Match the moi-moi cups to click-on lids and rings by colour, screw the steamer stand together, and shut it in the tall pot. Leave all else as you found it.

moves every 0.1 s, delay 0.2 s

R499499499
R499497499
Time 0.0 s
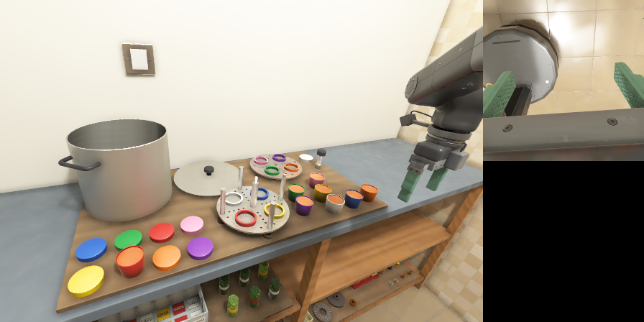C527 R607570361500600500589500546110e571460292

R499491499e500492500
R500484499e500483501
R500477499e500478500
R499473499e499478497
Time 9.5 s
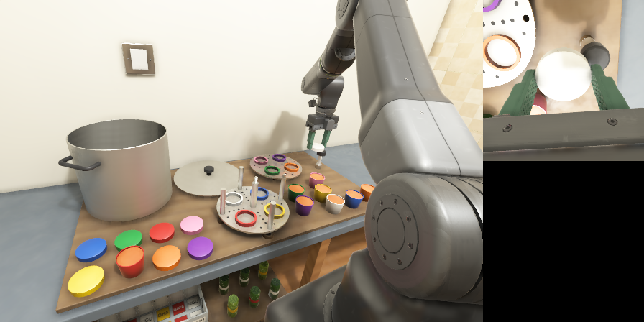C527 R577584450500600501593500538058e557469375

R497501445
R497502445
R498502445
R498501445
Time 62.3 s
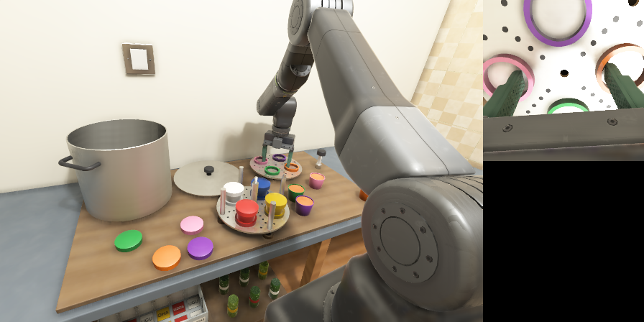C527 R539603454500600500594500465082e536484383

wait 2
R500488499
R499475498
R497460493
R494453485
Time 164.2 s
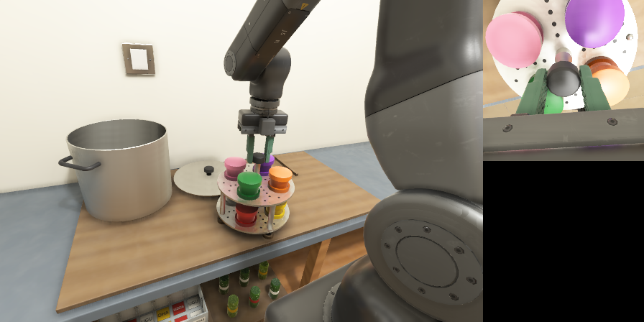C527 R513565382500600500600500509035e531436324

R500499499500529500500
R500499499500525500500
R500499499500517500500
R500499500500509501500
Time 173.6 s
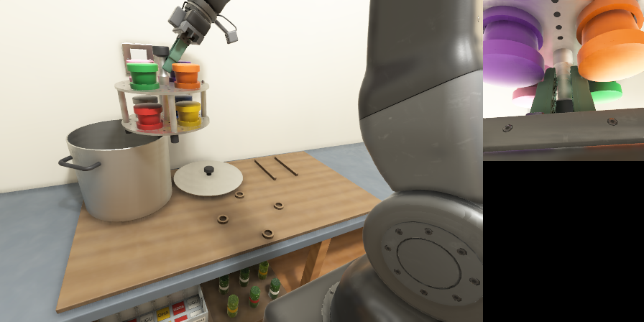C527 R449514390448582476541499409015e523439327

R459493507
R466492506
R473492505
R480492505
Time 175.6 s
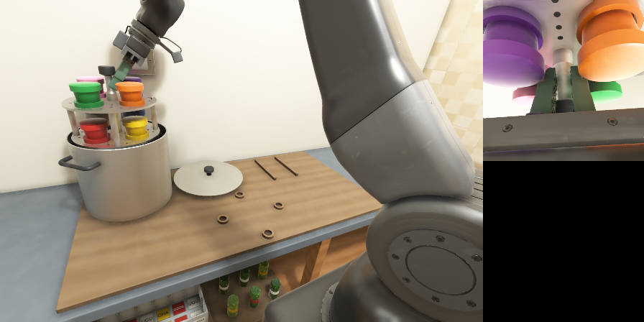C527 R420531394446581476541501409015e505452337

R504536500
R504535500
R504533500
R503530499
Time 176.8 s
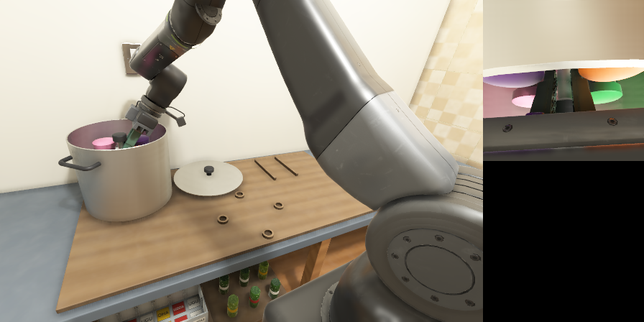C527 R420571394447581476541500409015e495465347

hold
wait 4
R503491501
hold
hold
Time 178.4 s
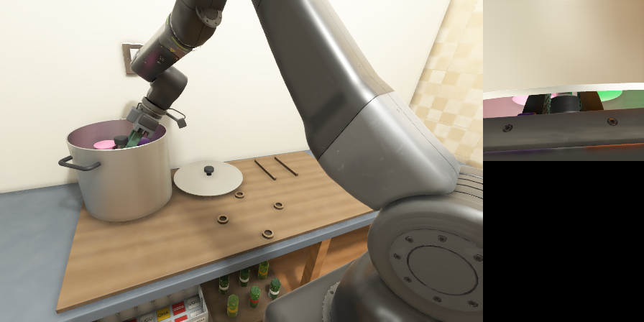C527 R421571395447581476541500409016e496465348

R515477504501500498500
R515475505502500496500
R511476503504499491500
R509481502505499486500
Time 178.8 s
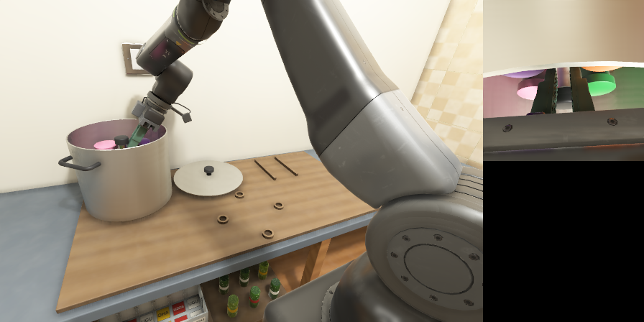C527 R425565397449583477541500409014e500461346

R505485501506500484500
R505484501507500483500
R505483501508500483500
R505483501508500483500
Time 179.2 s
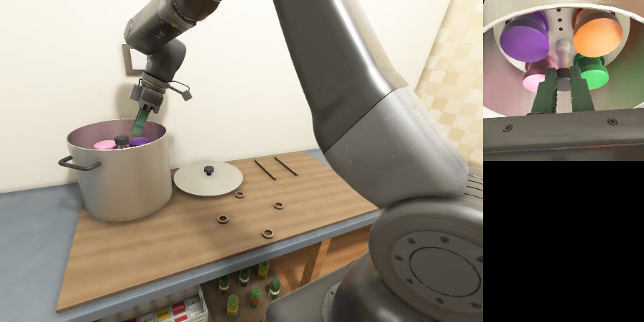C527 R428556398466593484542500409013e498458340

R505482501507500484500
R505483501506500485500
R505486501505501488500
R503490500504500492500
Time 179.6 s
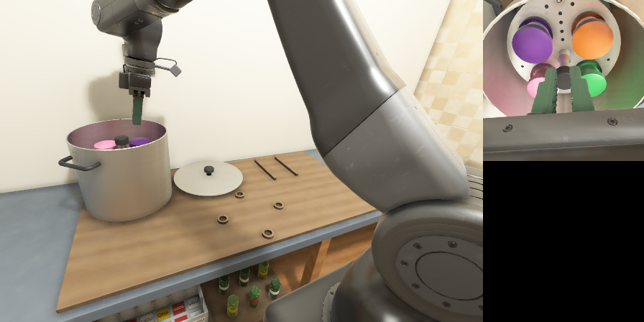C527 R430548399489599495542500409013e494459336

R503494500503500495500
R502497500501500498500
hold
hold
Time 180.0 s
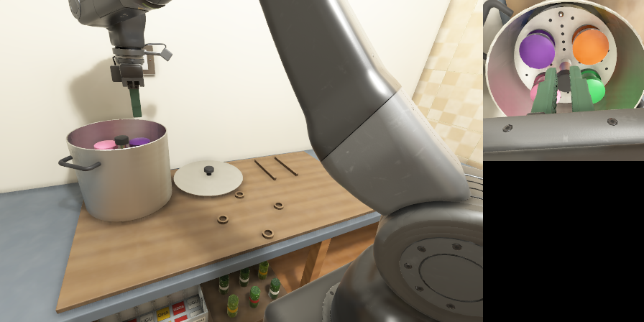C527 R431545399500600501541500409013e492459335

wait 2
R502500499
hold
R502500499
hold
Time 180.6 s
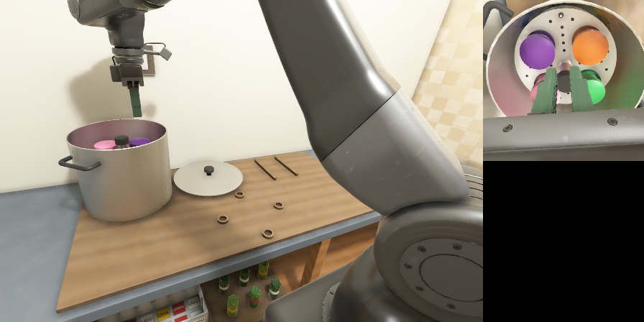C527 R431545399500600500541500409013e492459335

hold
hold
R504488501500499500500
R509481505500497500508
R523494512500492501500
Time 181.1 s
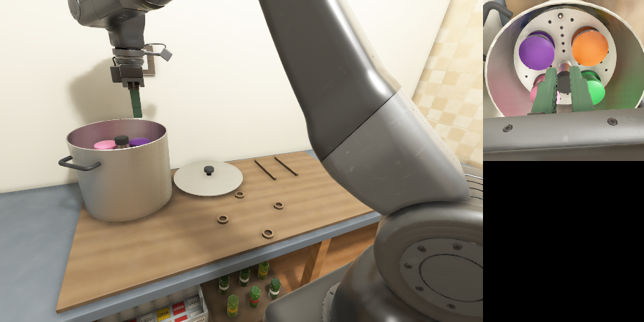C527 R431545399500600500541500409013e493459335

R535514520500487500515
R541525524500485500500
R542527524500485500517
R542528523500486500500
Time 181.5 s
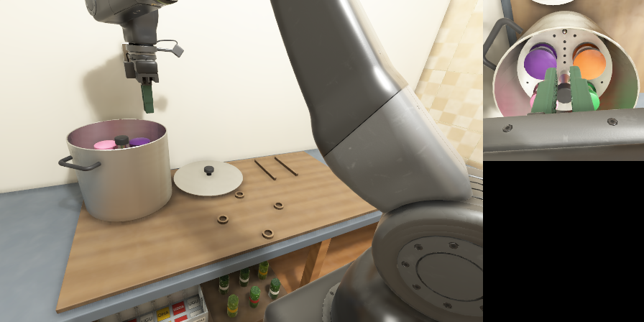C527 R442546406500600500554500416028e498457339

R542528523500486500507
R541529523500485500500
R540530523500485500505
R535535520501487500500
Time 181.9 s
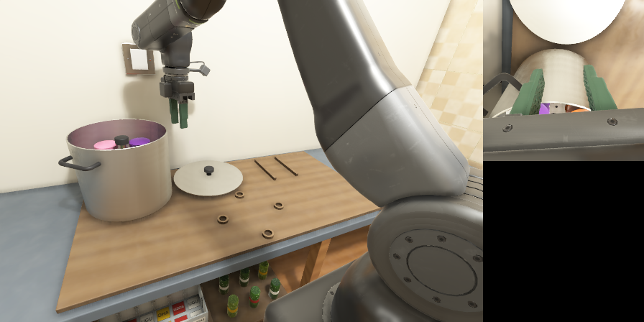C527 R459558417500600500571500429043e503459347

R530541517501490500500
R522545512500493500500
R514546507500495500500
R507537503
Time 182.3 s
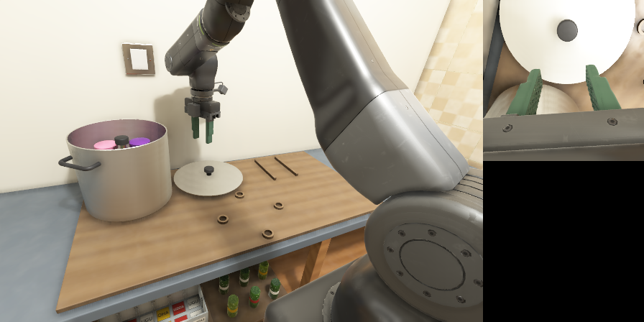C527 R473575425500600500582500443048e505466356

R502526500501499500503
R501513499
hold
hold
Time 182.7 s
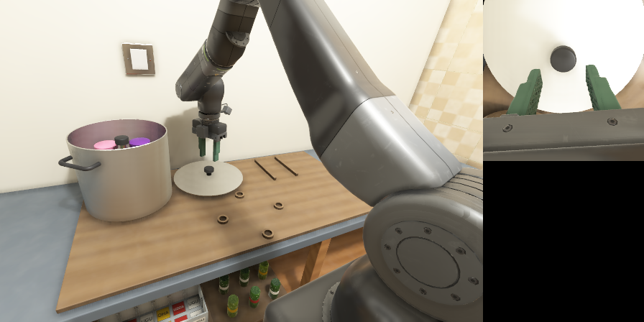C527 R475590427500600500584500446048e503472361

hold
hold
R500499499
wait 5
R500499500
hold
hold
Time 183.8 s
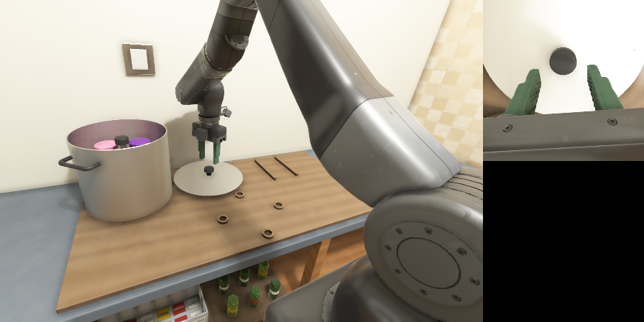C527 R475590427500600500584500446051e503472361

hold
R501507499
R501515499
R501520499
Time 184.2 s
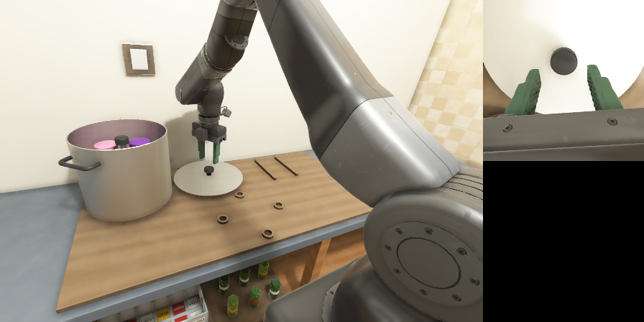C527 R475591427500600500584500446051e502472361

R501521499
R500517499
R500512500
R500505500500500500500
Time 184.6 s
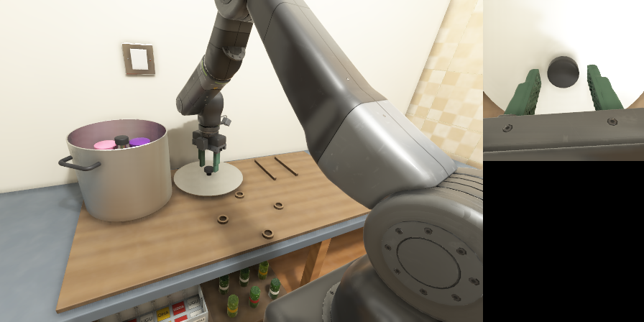C527 R475600427500600500584500446051e500477364

R501501499
hold
R501499499500500500469
hold
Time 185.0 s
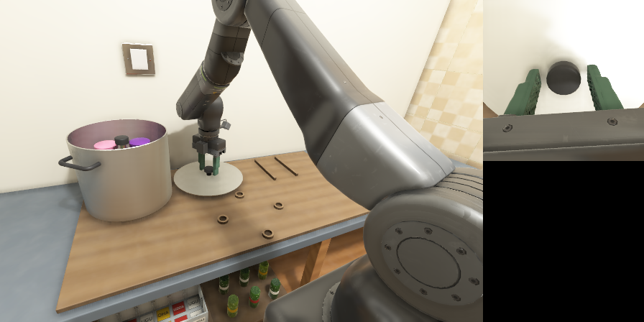C527 R475601427500600500584500446051e500478364

hold
hold
hold
hold
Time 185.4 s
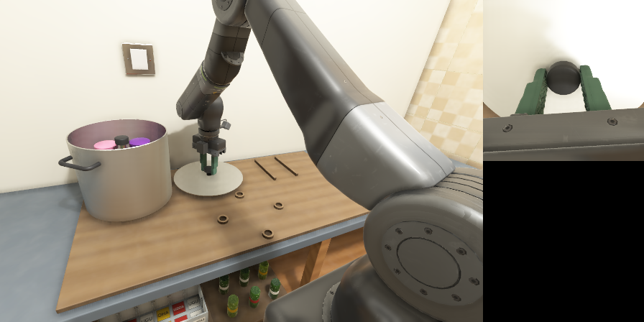C527 R475601427500600500584500446035e500478364

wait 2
R500489500
R500476500
R501461499
R501451499
R500444499
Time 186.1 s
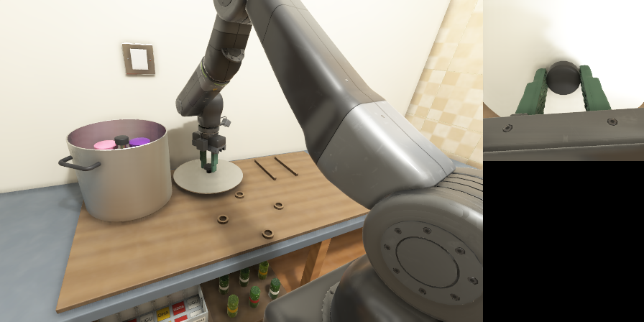C527 R475595427500600500584500446035e502473362

R500442500
R500442500
R501442500
R501443499
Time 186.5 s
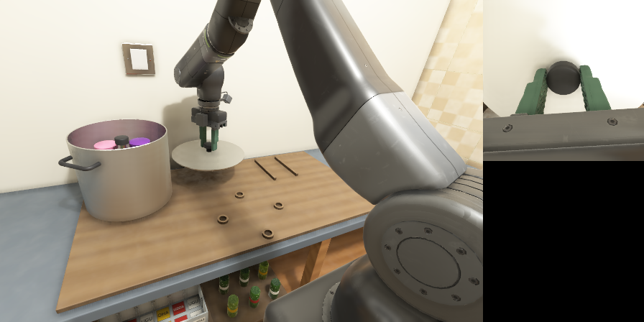C527 R475572427500600500584500446035e507462354

R500443499
R496444497
R490448493
R475467484
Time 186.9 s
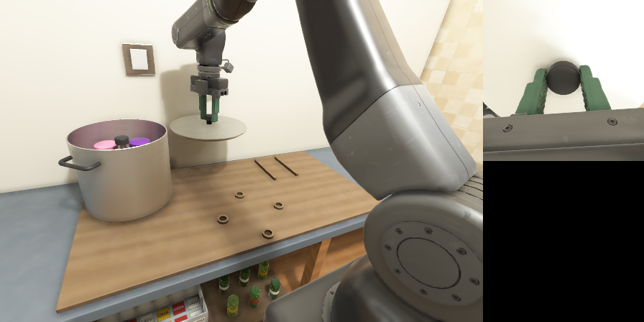C527 R475547427500600500584500446035e512455347

R460488476
R453502473
R452507472
R453509472
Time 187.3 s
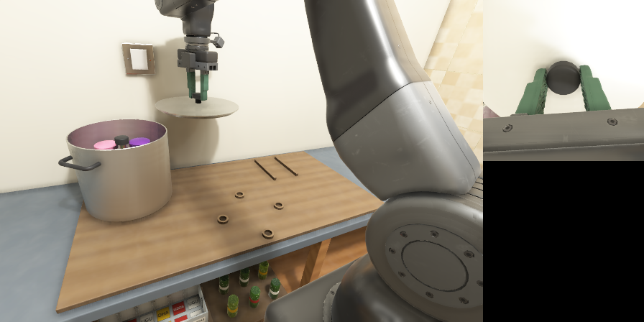C527 R462537419500600500584500446035e507454341

R453508471
R453508472
R454508472
R457507474
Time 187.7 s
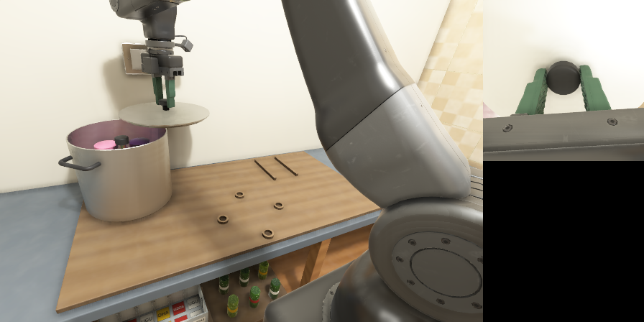C527 R441541407500600500584500446035e496457337

R462506477
R471505482
R481503488
R491500494
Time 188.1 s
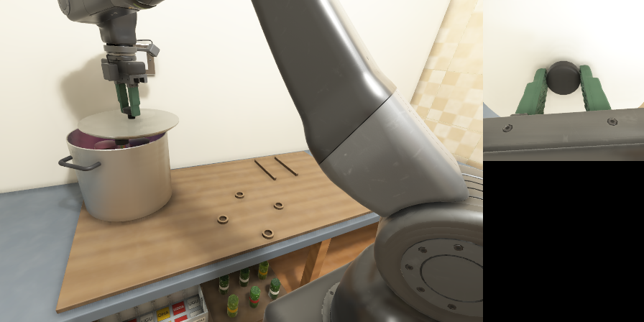C527 R423545396500600500584500446035e487462333

hold
hold
hold
hold
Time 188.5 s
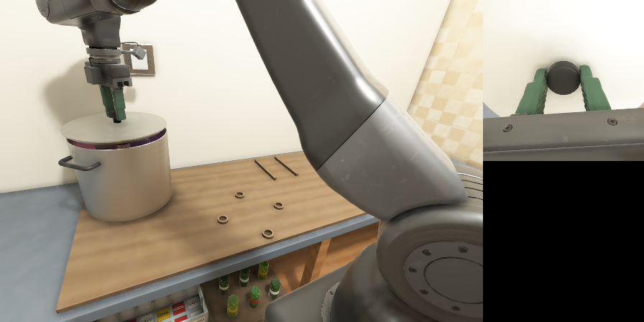C527 R419546394500600500584500446035e486464333

hold
R503497499
hold
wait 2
R501502500
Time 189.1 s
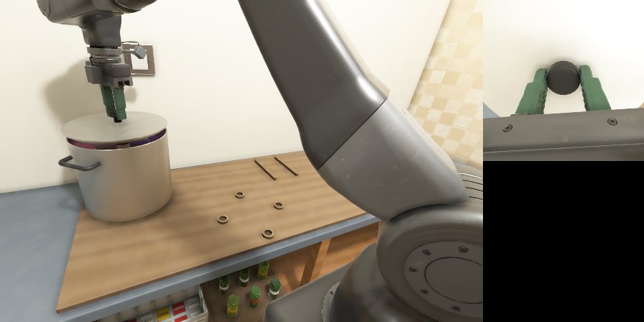C527 R420545394500600500584500446035e486463333

R502505501
R502507501
R502507500
R502507499
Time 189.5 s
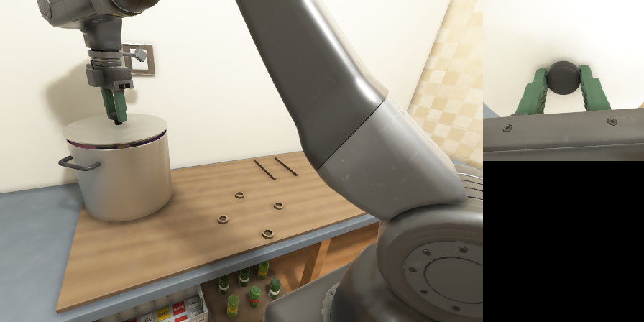C527 R420548394500600500584500446035e486464333

R501506499
R501503499
hold
hold
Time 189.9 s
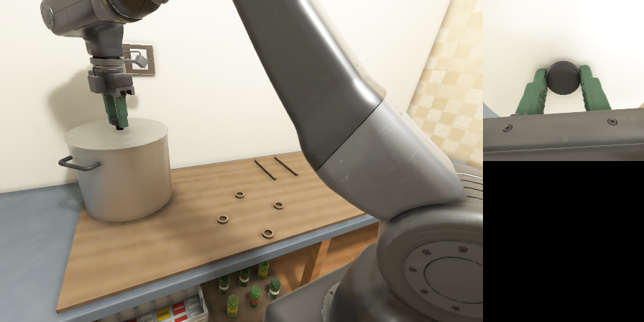C527 R420551394500600500584500446035e485465334

R502502499500500500521
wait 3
R501501500
hold
R502493500
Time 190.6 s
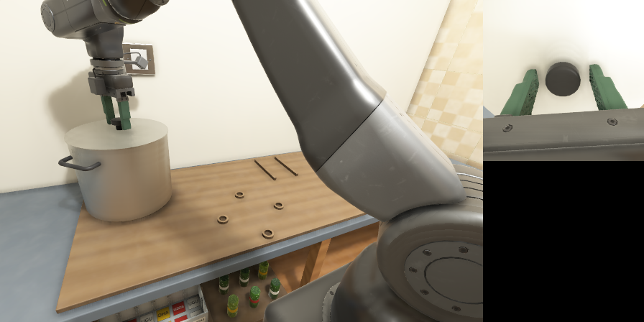C527 R420552394500600500584500446056e485465334

R502484499
R504472497500500500505
R508463493
R518465486500500500519
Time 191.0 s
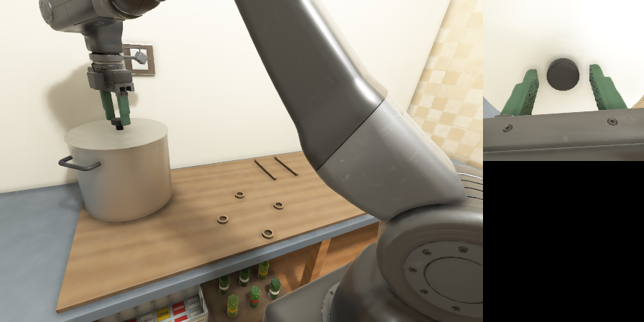C527 R420545394500600500584500446056e486463333

R529475477
R536484471500500500515
R539488469
R538491470500500500514
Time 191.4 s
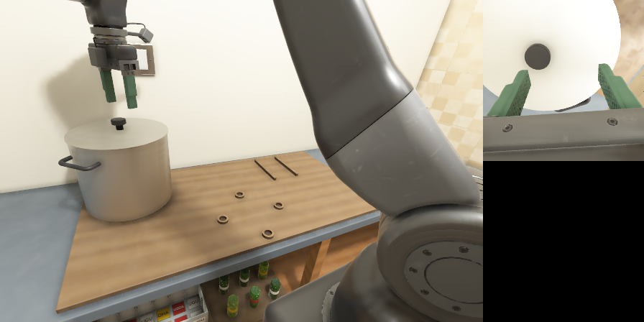C527 R431534385500600500584500446090e497451325

R536492472
R531493476500500500506
R523494482
R515496489
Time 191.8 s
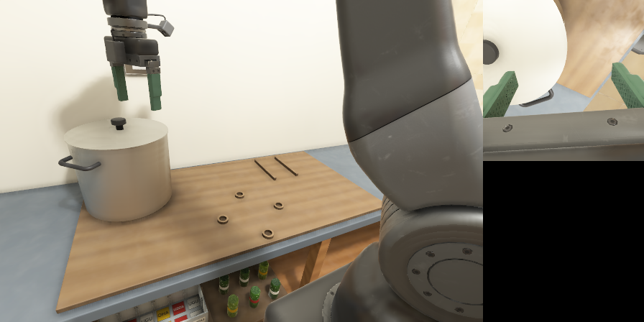C527 R446531374500600501584501446110e511440316

R507498495
hold
hold
hold
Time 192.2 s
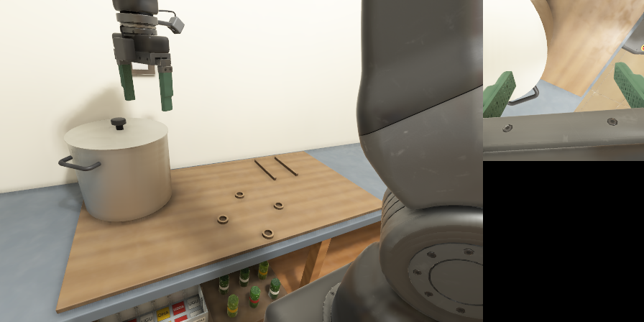C527 R450530371500600501584500446110e515438313

hold
hold
hold
hold
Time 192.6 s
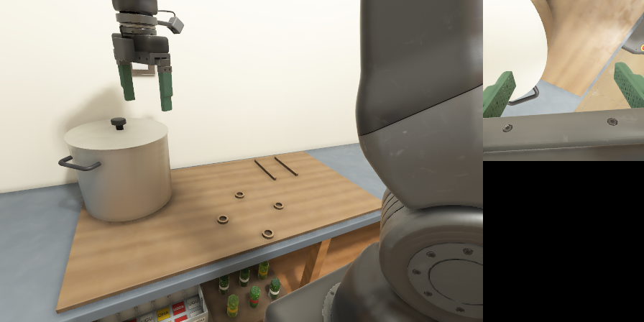C527 R450530371500600500584500446110e515439313

hold
hold
hold
hold
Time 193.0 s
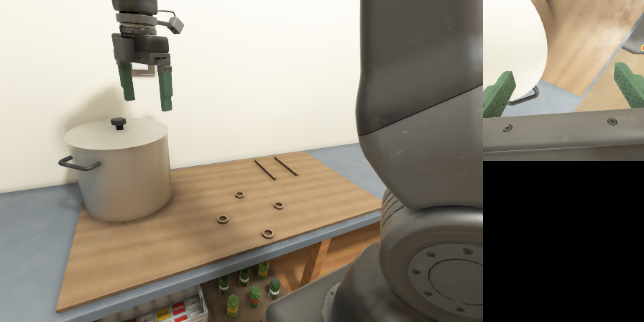C527 R449530371500600500584500446110e515439313

done
